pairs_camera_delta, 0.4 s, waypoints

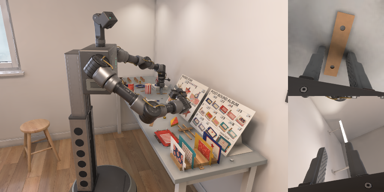R 208 -69 1494, -23 -64 74, -91 -12 -39, 32. L 178 -35 2209, 0 94 34, 10 34 -94, 37. Base. Camera 731, 1 -94 -34

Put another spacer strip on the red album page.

R: position x=+0 y=+0 z=+0 rotation rx=-0.4 ry=+0.2 rz=+0.3 | L: position x=+0 y=+0 z=+0 rotation rx=+0.1 ry=+0.2 rz=+0.5 grip=-37 | base forward=+0 left=+0 turn_left=+0.1
